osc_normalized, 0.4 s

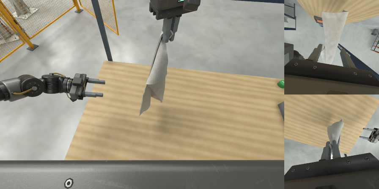R 481 -78 562, 0 0 -100, -39 92 0, 7. L 479 185 296, 0 -99 -17, 100 0 0, 59. Base. Head 0 58. Camera 119 0 820, 53 0 -85, 0 -100 0

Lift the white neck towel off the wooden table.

[0.000, 0.000, 0.000, 0.000, 0.000, 0.000, 0.86, 0.000, 0.000, 0.000, 0.000, 0.000, 0.000, -0.07, 0.000, 0.000, 0.000, 0.000, 0.000]
